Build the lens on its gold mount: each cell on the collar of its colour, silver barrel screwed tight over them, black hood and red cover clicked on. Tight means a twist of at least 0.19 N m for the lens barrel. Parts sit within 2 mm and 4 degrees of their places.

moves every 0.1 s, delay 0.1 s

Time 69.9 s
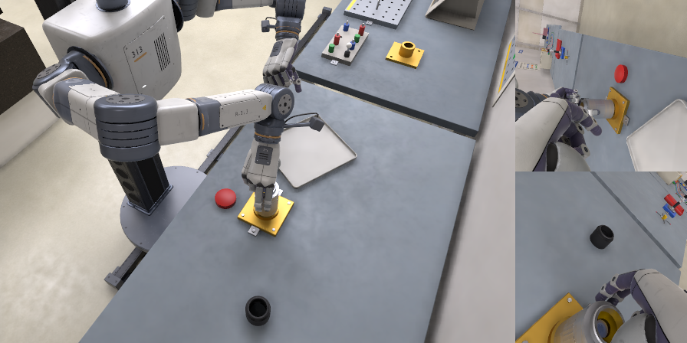C554 R508689371500600500486500401069t515505624i524588625m506589625r490541560l478540554e449613353 L522669434541582459571500571044t515494624i515413625m506456574r490459566l479461560e523658544

R499500500500443500500r500500502l501499505e462493473
R499501500500443500500t500501500r500500502
R500500500500443500500r500500502e455504470
R500500500501443500500r500500502
R500500499501444500500r500500502e454511475
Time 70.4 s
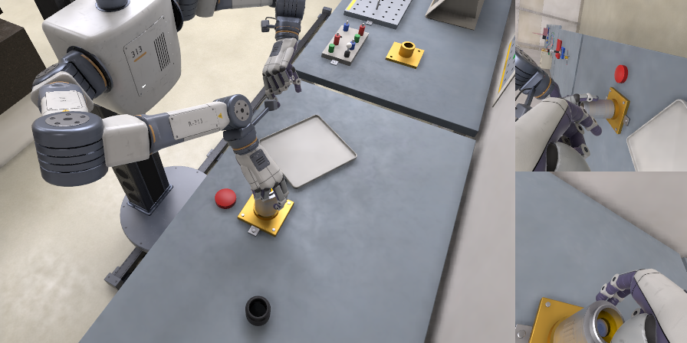C554 R508689371499600499574500432069t515505624i523588625m506589625r490541564l479539559e431611340 L522669434541582459571500571044t515494624i515413625m506456574r490459566l479461560e523657544

R500500499501449500500
R500500499501454499500
R500500500501459500500
R500500499501462500500
R501500499501463500500e491520491
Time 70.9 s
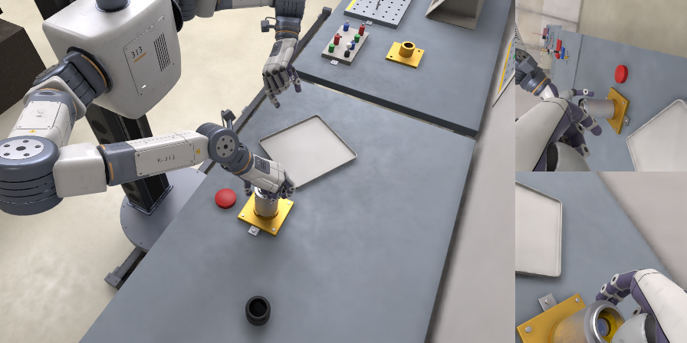C554 R507689371499600499600501507069t515505624i523588625m506589625r490541565l479539560e414616331 L522669434541582459571500571044t515494624i515413625m506456574r490459566l479461560e523658544

R501500499501463499500e496533490
R501500499501461500500e501545490
R500500499500459500500e509549494
R500501499500455500500e519545500
R500501500500449500500
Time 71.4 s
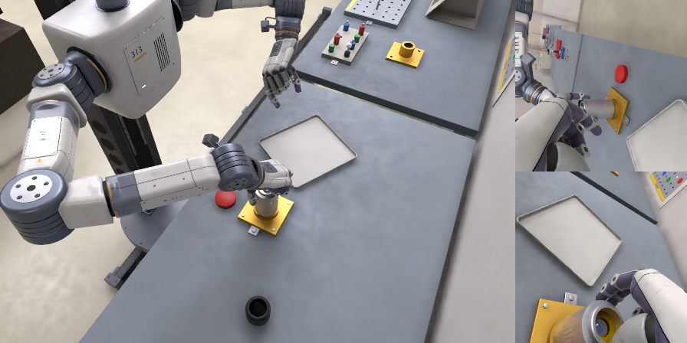C554 R507689371500600499574501567068t515505624i523588625m506589625r490541565l479539560e414633327 L522669434541582459571500571044t515494624i515413625m506456574r490459566l479461560e523657544

R501500500501445500500
R501500501500443500500
R500500501500449501500
R500500501500457501500e538500519
R500500500499472501500
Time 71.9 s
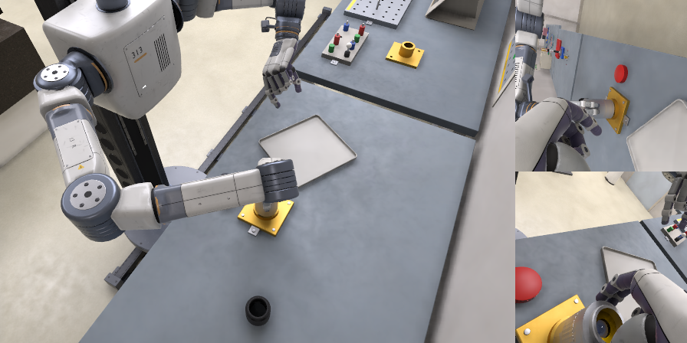C554 R507689371500600501494499600068t515505624i523588625m506589625r490541565l479539560e432644333 L522669434541582459571500571044t515494624i515413625m506456574r490459566l479461560e523658544

R500500500499486500500
hold
hold
hold
R501500500499501500500t500505500i500494500m500495500
hold
